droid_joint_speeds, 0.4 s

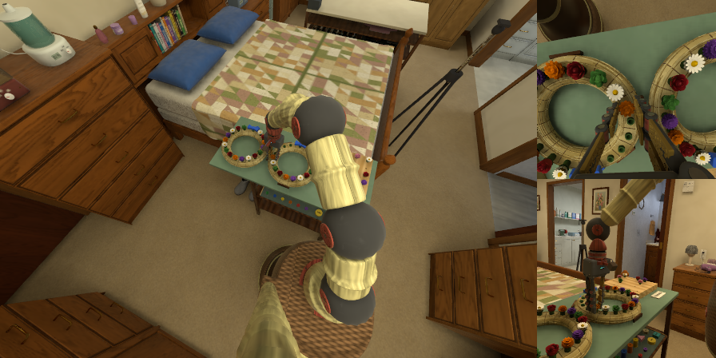R joints -30 36 25 77 0 41 45, 596 333 864, 0 0 -100, 25 97 0, 29. Torso joints 246. Base. Camera 38 212 1717, 43 12 -89, 26 -97 0

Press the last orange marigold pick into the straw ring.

[0.00, -0.01, 0.00, 0.01, 0.00, 0.01, 0.00, 0.68, 0.000, 0.000, 0.000, 0.000]
